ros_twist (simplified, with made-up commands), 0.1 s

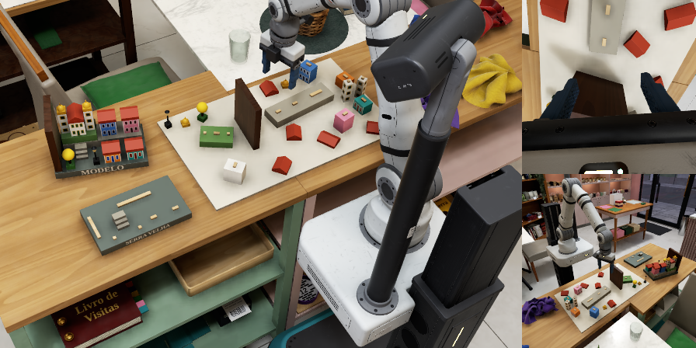R 558 18 188, 0 1 -100, -95 -32 0, 78. Base. Camera -591 812 1437, 54 -36 -76, -50 -86 5

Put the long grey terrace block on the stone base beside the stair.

twist: {linear: {x: 0.048, y: -0.197, z: -0.126}, angular: {x: -0.03, y: 0.00, z: -0.47}}
gripper: {position: 0.078}
cmd_vel: {linear: {x: 0.000, y: 0.000}, angular: {z: 0.00}}
